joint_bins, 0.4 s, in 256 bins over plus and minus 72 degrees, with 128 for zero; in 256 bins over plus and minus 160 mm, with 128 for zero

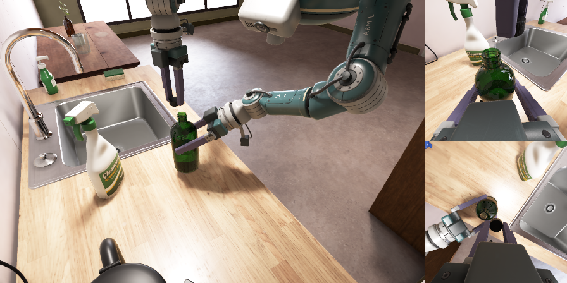R joints 81 -2 -89 53 -98 86 -154, 399 5 1146, 0 0 -100, 50 -87 0, 28. L joints 37 33 -88 93 -24 -36 84, 400 38 1029, 73 -41 -55, -49 -87 0, 73. Torso joints 810. Camera 549 582 1471, -31 -71 -63, -91 41 -2

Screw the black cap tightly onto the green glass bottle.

128 128 128 128 128 128 128 0 131 119 127 121 133 130 123 200 128
